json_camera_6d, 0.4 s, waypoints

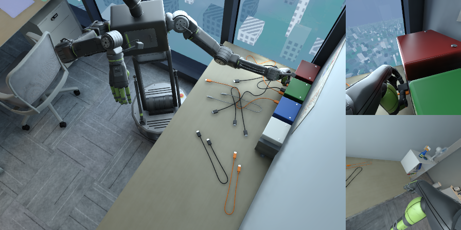R -192 -108 1191, 8 44 89, 10 89 -45, 96, tips 15 -12 123, 21 106 124, 4 106 125, -13 107 122, -28 104 102. L 692 -199 1677, 48 56 67, -44 82 -37, 7, tips 12 -32 106, 18 -62 109, 7 -45 63, -10 -43 56, -22 -42 51. Base. Camera 1526, -8 -44 -89
{"right": {"position": [-0.192, -0.108, 1.191], "rotation": [0.992, -0.124, -0.027, 0.099, 0.889, -0.446], "gripper": 0.096, "thumb": [0.015, -0.012, 0.123], "index": [0.021, 0.106, 0.124], "middle": [0.004, 0.106, 0.125], "ring": [-0.013, 0.107, 0.122], "little": [-0.028, 0.104, 0.102]}, "left": {"position": [0.692, -0.199, 1.677], "rotation": [0.761, 0.116, -0.638, -0.436, 0.820, -0.371], "gripper": 0.007, "thumb": [0.012, -0.032, 0.106], "index": [0.018, -0.062, 0.109], "middle": [0.007, -0.045, 0.063], "ring": [-0.010, -0.043, 0.056], "little": [-0.022, -0.042, 0.051]}, "base": [0.000, 0.000, 0.000]}

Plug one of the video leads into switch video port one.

{"right": {"position": [-0.192, -0.108, 1.191], "rotation": [0.992, -0.124, -0.027, 0.099, 0.890, -0.445], "gripper": 0.096, "thumb": [0.015, -0.012, 0.123], "index": [0.021, 0.106, 0.124], "middle": [0.004, 0.106, 0.125], "ring": [-0.013, 0.107, 0.122], "little": [-0.028, 0.104, 0.102]}, "left": {"position": [0.692, -0.198, 1.676], "rotation": [0.761, 0.119, -0.638, -0.439, 0.818, -0.372], "gripper": 0.021, "thumb": [0.015, -0.022, 0.107], "index": [0.016, -0.073, 0.108], "middle": [0.007, -0.043, 0.070], "ring": [-0.010, -0.040, 0.060], "little": [-0.021, -0.040, 0.054]}, "base": [0.000, 0.000, -0.001]}
